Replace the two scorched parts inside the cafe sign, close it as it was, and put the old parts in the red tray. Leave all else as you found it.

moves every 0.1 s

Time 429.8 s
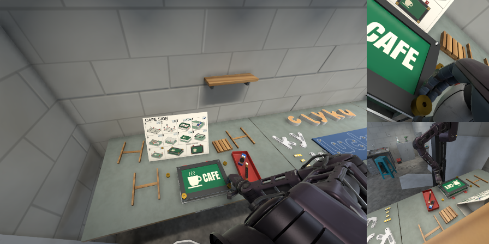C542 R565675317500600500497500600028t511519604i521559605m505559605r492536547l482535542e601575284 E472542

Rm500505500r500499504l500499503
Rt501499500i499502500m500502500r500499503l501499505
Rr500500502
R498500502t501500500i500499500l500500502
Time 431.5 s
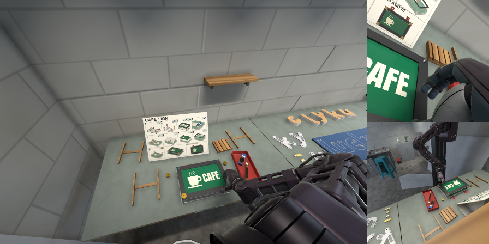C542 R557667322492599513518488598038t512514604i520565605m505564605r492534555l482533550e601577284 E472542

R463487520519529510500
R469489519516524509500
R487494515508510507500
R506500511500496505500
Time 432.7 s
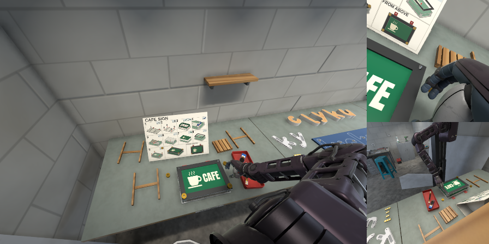C542 R568668333478597494490504599038t512514604i520565605m505564605r492534555l482533550e602567287 E472542

R526507501488477494500
R527507501489477493500
R527508502489476492500
R527509503490478492500
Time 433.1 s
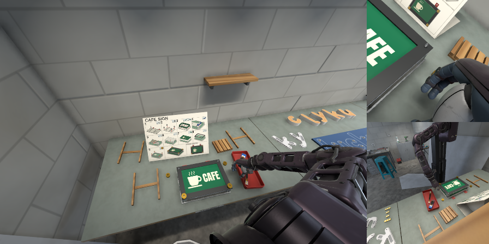C542 R579671333490596475462520590038t512514604i520565605m505564605r492534555l482533550e601571286 E472542

R520509508494487492500
R510510513498498494500
R499509516503510496500
R491507517506518498500
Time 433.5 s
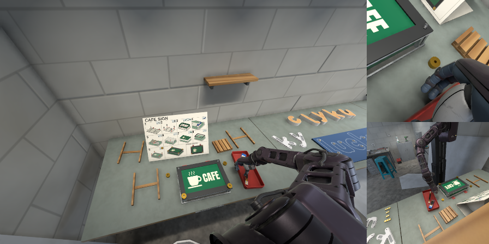C542 R587675337503594467453530583038t512514604i520565605m505564605r492534555l482533550e598578288 E472542

R489505517508520499500
R489505515507518499500
R490504512506514500500
R491502509505512500500
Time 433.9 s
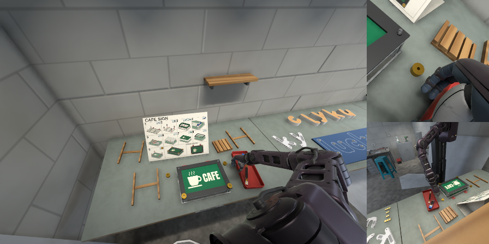C542 R583678345497597478480521596038t512514604i520565605m505564605r492534555l482533550e596579291 E472542

R492502507504511499500
R492502507504510499500
R492502507504510499500
R492502507504511499500
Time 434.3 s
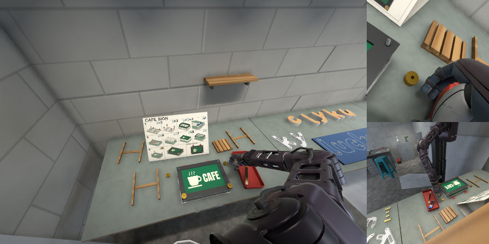C542 R580679348495598483492517598038t512514604i520565605m505564605r492534555l482533550e594581291 E472542

R491503509504513498500
R490504512505515497500
R488505516507519496500
R486506518508521496500
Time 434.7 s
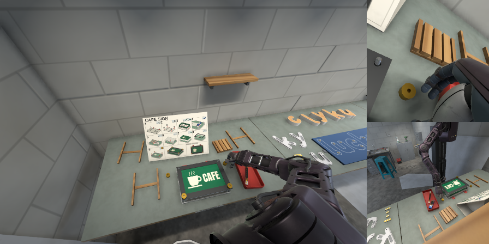C542 R575681354496600492517509598038t512514604i520565605m505564605r492534555l482533550e591590288 E472542

R488505516507519496500
R490503512505515496500
R494502506503508497500
hold
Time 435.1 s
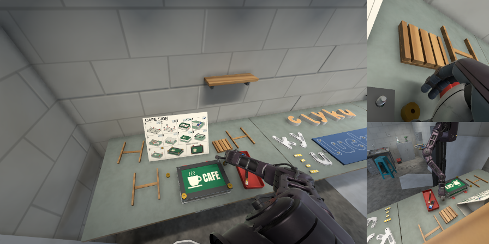C542 R572683359500600500538500593038t512514604i520565605m505564605r492534555l482533550e585599287 E472542

hold
hold
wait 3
R500499498
hold
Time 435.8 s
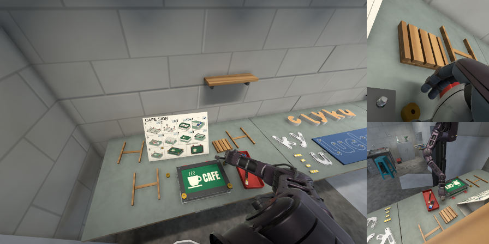C542 R572683359500600500538500593038t512514604i520565605m505564605r492534555l482533550e585599287 E472542

hold
R499500500
R499501500
R499505499
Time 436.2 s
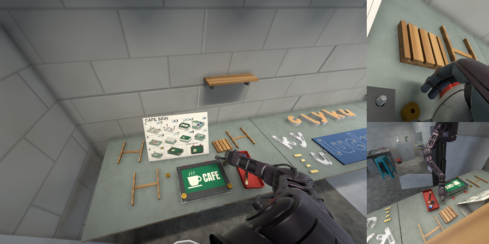C542 R572683359500600500538500593038t512514604i520565605m505564605r492534555l482533550e585599287 E472542

R499509499
R499513499
R499515498
R500512499
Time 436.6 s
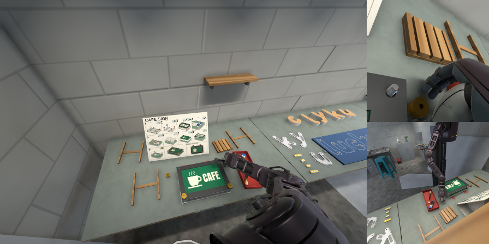C542 R572689359500600500538500593038t512514604i520565605m505564605r492534555l482533550e581603287 E472542

R499507499
hold
R499500499
hold
Rt500505500i500495500m500495500
hold
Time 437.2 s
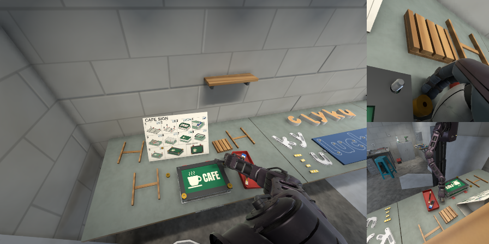C542 R572691359500600500538500593036t512515604i520564605m505563605r492534555l482533550e580604287 E472542

Ri500495500m500495500
Rt500503500i500495500m500495500
Rt500503500i500495500m500495500
Ri500495500m500495500
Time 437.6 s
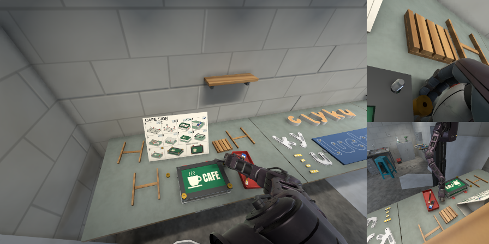C542 R572691359500600500538500593025t512520604i520557605m505557605r492534555l482533550e580604287 E472542

Rt500503501i500495500m500495500
Rt500501501i500495500m500495500
Rt500502500i500499500m500499500
Rt501508498i499497499m500497498r500500499l501500499
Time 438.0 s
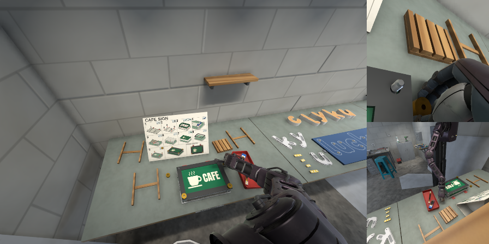C542 R572690359500600500538500593021t512520605i520553606m505553606r492534555l482533550e580604287 E472542

Rt502515496i499495498m500495497r500500497l501500498
Rt502516496i499493498m500493497
Rt501516495i499491497m500491497l500500498
Rr500500498l500500498
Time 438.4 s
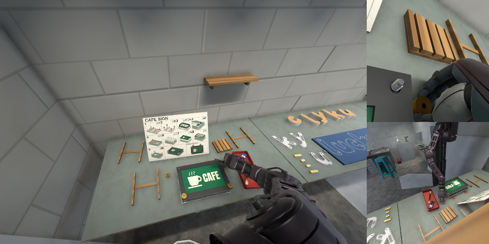C542 R572691359500600500538500593019t513522604i520554605m505553605r492534553l482533548e580604287 E472542

Rr500500498
Rr500500498l500500498
hold
R499498500m499492497r500500498l500501498
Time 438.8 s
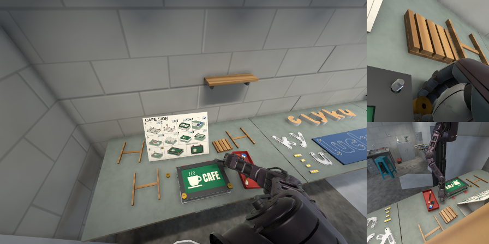C542 R572691359500600500538500593019t513522604i520553605m506553605r492534550l482533546e580604287 E472542

R500496500
R499491499
R499486499500499500500r500501498l500501498
R497476498500496500500
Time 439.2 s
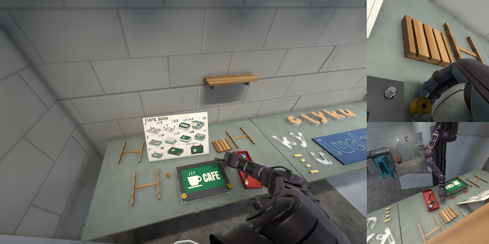C542 R572687359500600500537500593018t512522604i520553605m505553605r492534549l482534544e582602287 E472542

R493465497500491500500e524471502
R487459496500484500500
R482460495500476500500i498492498r499501499
R477471494499470500500
